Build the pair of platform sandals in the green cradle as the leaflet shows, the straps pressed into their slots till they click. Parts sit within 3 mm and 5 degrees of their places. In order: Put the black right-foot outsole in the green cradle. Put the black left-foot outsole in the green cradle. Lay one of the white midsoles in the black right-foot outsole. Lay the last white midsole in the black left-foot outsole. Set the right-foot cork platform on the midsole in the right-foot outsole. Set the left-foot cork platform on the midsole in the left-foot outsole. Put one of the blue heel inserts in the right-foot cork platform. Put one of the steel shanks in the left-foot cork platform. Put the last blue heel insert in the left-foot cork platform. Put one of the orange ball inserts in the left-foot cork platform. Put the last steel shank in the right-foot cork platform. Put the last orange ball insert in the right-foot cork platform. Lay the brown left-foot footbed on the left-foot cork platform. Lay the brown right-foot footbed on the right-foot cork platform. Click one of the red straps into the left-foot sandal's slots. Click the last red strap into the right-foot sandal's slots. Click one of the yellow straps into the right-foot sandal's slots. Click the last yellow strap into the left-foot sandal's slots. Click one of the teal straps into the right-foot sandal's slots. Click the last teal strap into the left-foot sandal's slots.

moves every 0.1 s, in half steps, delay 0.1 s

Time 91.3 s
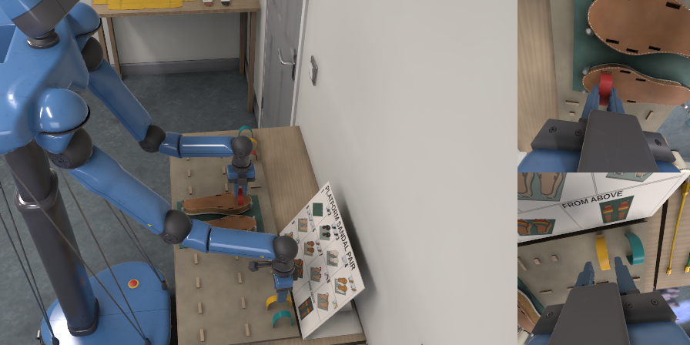C544 R531858479500600500514500401040e452792491 L498857584497600500401497485019e420805599

L500512500
L498512500
L498512500
hold
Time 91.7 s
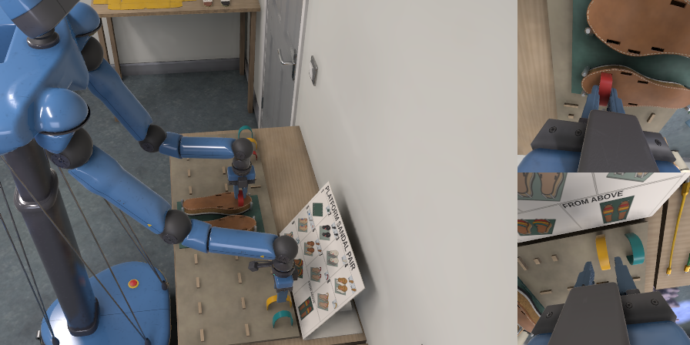C544 R531858479500600500514500401040e452792491 L498860584497600499401497485019e421805599

hold
hold
L500504500
L500510500
L500514500
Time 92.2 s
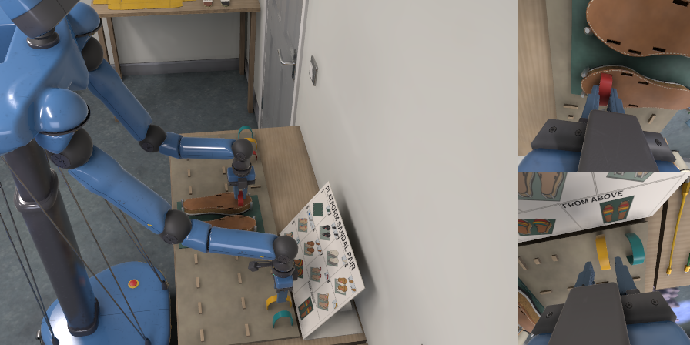C544 R531858479500600500514500401040e452792491 L498861584497600499401497485019e420805599

L500514500
L500518500
L500522500
hold
